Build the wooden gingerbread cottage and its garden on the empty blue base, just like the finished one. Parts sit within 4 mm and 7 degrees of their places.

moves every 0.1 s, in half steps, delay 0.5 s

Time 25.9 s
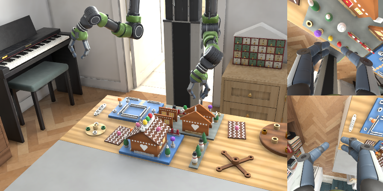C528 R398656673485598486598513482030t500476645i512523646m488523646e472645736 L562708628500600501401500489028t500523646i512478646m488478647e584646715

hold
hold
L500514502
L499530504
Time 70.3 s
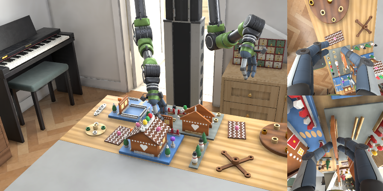C528 R507718601531594486541500591008t500487646i512512647m488512647e487645709 L608663594505598480435488425030t500524645i512477646m488476647e590653689

Rt500515492i500488495m500488495
R500488502
R500472502500502500500t500514493i500487494m500488495
R497452504500510500500
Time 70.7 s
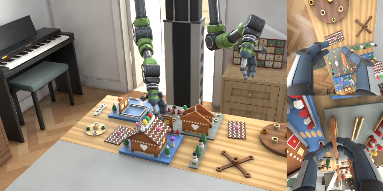C528 R507718601531594486541500591005t500489646i512511647m488511647e487645709 L608663594505598480435488425030t500524645i512477646m488476647e590653689

R497436506500522500500
R494424511502534498500
R491416515502542498500
R486414522502546498500
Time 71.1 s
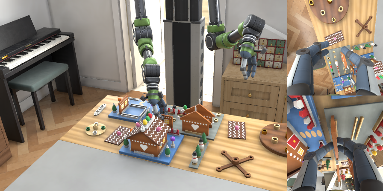C528 R507717601531594486541500591003t500491645i512510647m488511646e487645709 L608663593505598480435488425030t500524645i512477646m488476647e590653689

R483420529502546498500
R478426535502546498500
R473432540500546498500
R468442545500546500500
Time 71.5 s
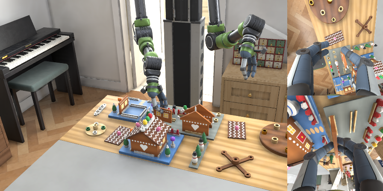C528 R506705602529594482556499583003t500491645i512510646m488511646e488646713 L608663594505598480435488425030t500524645i512477646m488476647e590653689

R465450551502546500500
R462462556502548498500
R461474558502548498500
R459488560502548498500
